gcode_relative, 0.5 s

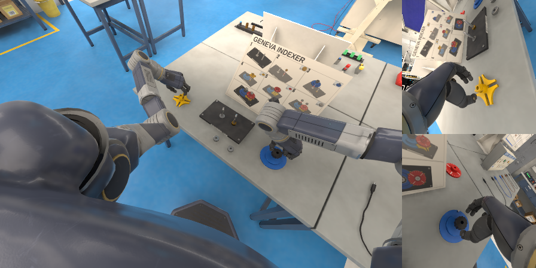R 466 -140 82, 0 0 -100, 26 -97 0, 47, tips 15 16 124, 24 78 125, 6 78 125, -10 40 66, -22 39 60. L 581 378 68, 36 3 -93, -25 97 -6, 36, tips 14 -21 124, 24 -72 125, 6 -72 125, -10 -40 66, -22 -39 59. Camera 95 30 661, 45 22 -87, 43 -90 0

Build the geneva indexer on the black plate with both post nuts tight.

T1 G91 G1 X1.8 Y0.1 Z-21.3 A0.2 B-0.4 C0.0 S47.3
T2 G91 G1 X0.0 Y0.0 Z0.0 A0.0 B0.0 C0.0 S35.6
